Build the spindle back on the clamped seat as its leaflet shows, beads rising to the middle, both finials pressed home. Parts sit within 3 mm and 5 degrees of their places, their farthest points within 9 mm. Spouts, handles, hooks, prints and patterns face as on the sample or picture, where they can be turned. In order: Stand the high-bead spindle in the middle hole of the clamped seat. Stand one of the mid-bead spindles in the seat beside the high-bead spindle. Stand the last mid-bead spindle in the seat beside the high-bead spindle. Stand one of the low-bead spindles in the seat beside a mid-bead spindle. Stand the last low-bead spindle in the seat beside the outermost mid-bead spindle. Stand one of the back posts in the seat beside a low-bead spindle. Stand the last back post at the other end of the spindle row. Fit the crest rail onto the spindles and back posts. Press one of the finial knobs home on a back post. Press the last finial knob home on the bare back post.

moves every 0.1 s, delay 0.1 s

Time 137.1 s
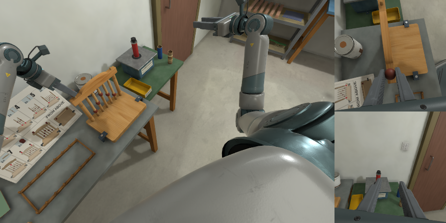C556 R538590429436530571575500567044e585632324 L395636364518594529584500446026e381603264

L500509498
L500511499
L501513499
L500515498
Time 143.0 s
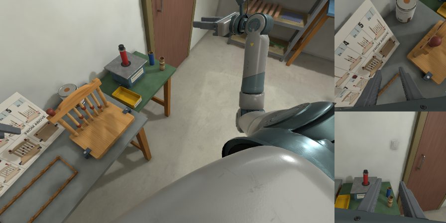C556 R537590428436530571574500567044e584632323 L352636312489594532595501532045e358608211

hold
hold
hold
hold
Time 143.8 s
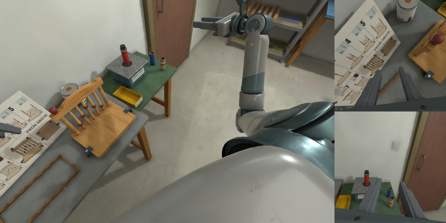C556 R538589430436530571575500567044e585632325 L353637314489594532595500532045e360608214

hold
hold
L499497493501498499497
L497494485502495498500
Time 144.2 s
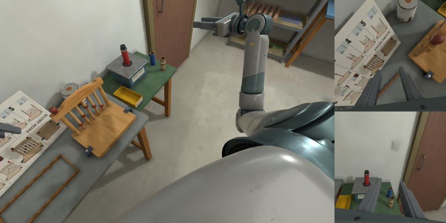C556 R538590430436530571575500567044e585632325 L353637314489594532595500532043e360608214

L494490470503489497500
L492485456505484495500
L490483443506481493500
L489482434507479492500
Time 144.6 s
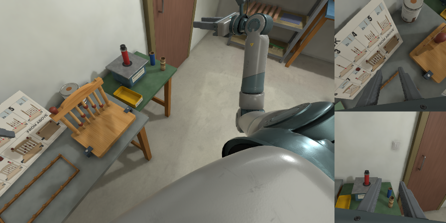C556 R538590429436530571575500567044e585632325 L351633304488593534590495544042e358607201

L489484429507480491500e501490425
L490488428506482491500e505487421
L491493431505485492500e506478420
L492497436504488493500e510477424
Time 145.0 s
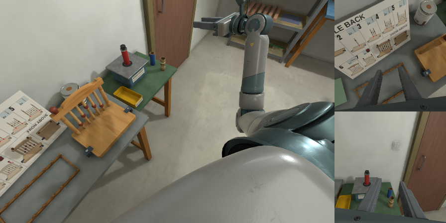C556 R538590430436530571574500567044e585632325 L347629279489591540576481563042e359603176

L494500439503491494500e519491435
L494505440502492495500e527504446
L495510439501494495500e534514450
L494517435500494496500e540518452
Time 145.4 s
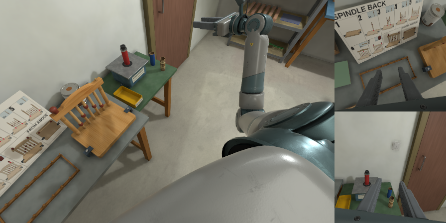C556 R537590430436530571574500567044e585632325 L344629262491590542568475568042e367602155

L493523432499495496500
L492529431498495497500
L491534431497495498500
L490539433496494499500
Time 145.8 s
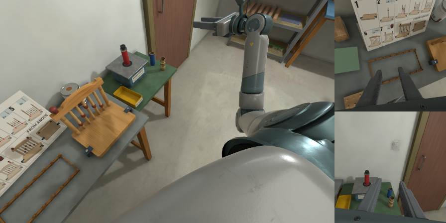C556 R537589430436530571574500567044e585632326 L341638238493591541563472573042e382609140

L489542434495493500500
L487544436494491501500
L486546437493489502500
L484546438492487503500
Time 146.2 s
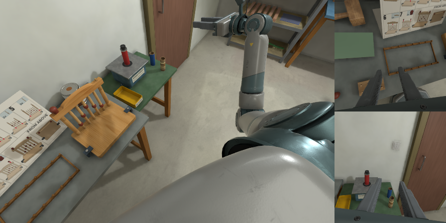C556 R537590430436530571575500567044e585632326 L338650220490592537557475578042e397614131

L483547439492485504500
L481546439491482505500
L480547439491480505500
L478546439491477506500
